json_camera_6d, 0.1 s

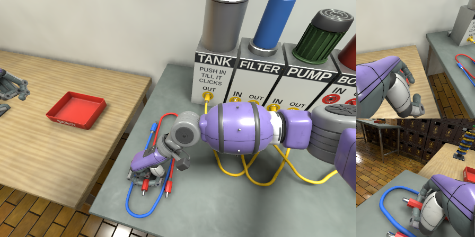R -90 194 487, -3 87 49, -100 -6 6, 1, tips 18 35 105, 19 60 107, 7 43 64, -10 42 57. L -397 -31 419, 41 75 52, -18 63 -76, 16, tips 17 -25 106, 17 -69 108, 6 -43 74, -10 -40 66. Base. Head 0 52. Camera 502, 0 -62 -79
{"right": {"position": [-0.090, 0.194, 0.487], "rotation": [-0.080, 0.486, -0.870, -0.996, -0.065, 0.055], "gripper": 0.001, "thumb": [0.018, 0.035, 0.105], "index": [0.019, 0.060, 0.107], "middle": [0.007, 0.043, 0.064], "ring": [-0.010, 0.042, 0.057]}, "left": {"position": [-0.397, -0.031, 0.419], "rotation": [0.892, -0.218, -0.396, -0.181, 0.630, -0.755], "gripper": 0.016, "thumb": [0.017, -0.025, 0.106], "index": [0.017, -0.069, 0.108], "middle": [0.006, -0.043, 0.074], "ring": [-0.010, -0.040, 0.066]}, "base": [0.000, 0.000, 0.000], "head": [0.000, 0.906]}

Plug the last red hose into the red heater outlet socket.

{"right": {"position": [-0.090, 0.177, 0.467], "rotation": [-0.080, 0.486, -0.871, -0.996, -0.066, 0.054], "gripper": 0.000, "thumb": [0.021, 0.059, 0.090], "index": [0.023, 0.037, 0.091], "middle": [0.007, 0.043, 0.063], "ring": [-0.010, 0.042, 0.056]}, "left": {"position": [-0.397, -0.031, 0.419], "rotation": [0.892, -0.218, -0.396, -0.181, 0.630, -0.755], "gripper": 0.016, "thumb": [0.017, -0.025, 0.106], "index": [0.017, -0.068, 0.108], "middle": [0.006, -0.043, 0.074], "ring": [-0.010, -0.040, 0.066]}, "base": [0.000, 0.000, 0.000], "head": [0.002, 0.906]}
